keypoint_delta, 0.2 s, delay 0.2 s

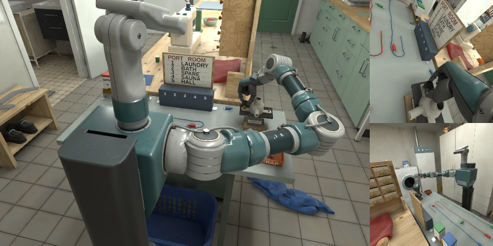R 261 550 939, -1 100 1, -59 -1 81, 11, tips 16 29 124, 15 66 124, 7 43 73, -10 40 65, -21 39 59. Base. Camera 1558, 0 58 82, 100 0 0

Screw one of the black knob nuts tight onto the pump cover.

R500501501485499502518500492t501521493i503483495m500500494r500500494l500500495 B500500500
